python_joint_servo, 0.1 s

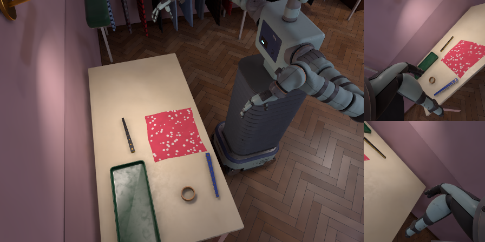R joints 59 83 -35 97 102 -87 54, 540 -388 335, 0 0 -100, 100 0 0, 81, tips 13 -10 103, 18 89 104, 3 90 105. L joints -21 96 53 122 120 -94 61, 367 397 387, 0 0 -100, -100 0 0, 81, tips 13 10 103, 18 -89 104, 3 -90 105. Torso joints 287. Base. Camera 791 884 1133, -16 -56 -81, -96 27 0
right.servo_j([1.038, 1.443, -0.613, 1.687, 1.778, -1.516, 0.949])
right.gripper.move(0.081)
right.move_thumb(0.013, -0.010, 0.103)
right.move_index(0.018, 0.089, 0.104)
right.move_middle(0.003, 0.090, 0.105)
left.servo_j([-0.360, 1.671, 0.929, 2.136, 2.096, -1.642, 1.069])
left.gripper.move(0.081)
left.move_thumb(0.013, 0.010, 0.103)
left.move_index(0.018, -0.089, 0.104)
left.move_middle(0.003, -0.090, 0.105)
torso.move(0.287)
base.move(0.000, 0.000, 0.000)

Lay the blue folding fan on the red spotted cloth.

right.servo_j([1.041, 1.442, -0.612, 1.685, 1.779, -1.519, 0.949])
left.servo_j([-0.272, 1.655, 0.866, 2.138, 2.105, -1.684, 1.088])
left.move_middle(0.003, -0.089, 0.105)
